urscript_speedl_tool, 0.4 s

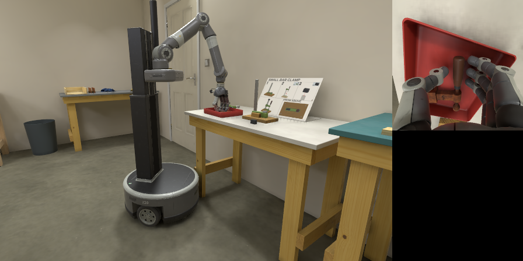R 186 253 1636, 0 100 -1, 72 1 70, 41, tips 0 -33 176, 30 31 178, 0 31 178, -30 31 178. Base. Camera 1043, 0 25 97, 100 1 0

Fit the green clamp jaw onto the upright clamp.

speedl(in_tool([-0.001, 0.000, -0.054, 0.00, 0.00, 0.00]), a=5)
rq_move(189)
set_thumb([0.000, 0.000, 0.000])
set_index([0.000, 0.000, 0.000])
set_middle([0.000, 0.000, 0.000])
set_ring([0.000, 0.000, 0.000])
set_base([0.000, 0.000, 0.000])
